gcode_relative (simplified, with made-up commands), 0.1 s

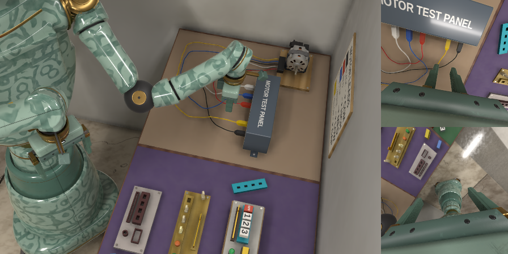R 411 -16 1119, 0 0 -100, 0 -100 0, 110. L 409 525 934, 0 0 -100, 64 -77 0, 29. Base. Camera 1050 -156 2086, -45 37 -81, 61 79 2

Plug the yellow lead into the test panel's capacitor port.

T2 G91 G1 X-0.4 Y-0.1 Z0.1
